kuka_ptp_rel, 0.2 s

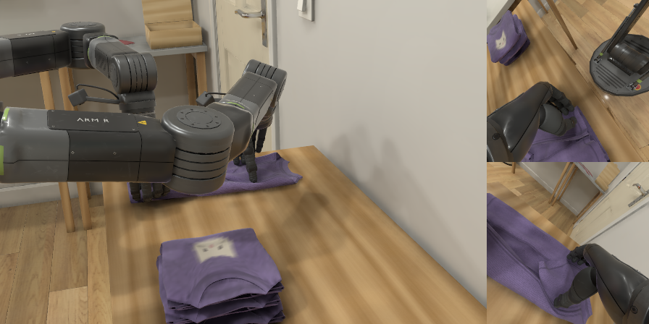R joints 88 11 -78 63 95 -62 -34, 589 62 26, 0 -1 -100, 17 99 -1, 86, tips 11 -4 124, 21 97 126, 4 97 126, -13 97 121, -28 98 106. L joints 96 30 -91 118 89 -76 -13, 369 56 24, 7 40 -91, 15 90 41, 10, tips 15 -30 124, 21 -55 125, 4 -55 125, -13 -56 122, -28 -69 110. Torso joints 180. Base. Camera 147 -993 489, 36 86 -37, 91 -40 -5

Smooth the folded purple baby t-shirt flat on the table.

R: PTP_REL {A1 0.87, A2 -0.12, A3 0.48, A4 0.03, A5 0.22, A6 -0.91, A7 0.47}
R: GRIP(86.5)
L: PTP_REL {A1 1.08, A2 0.13, A3 0.61, A4 0.10, A5 1.36, A6 -0.58, A7 -0.04}
L: GRIP(10.9)
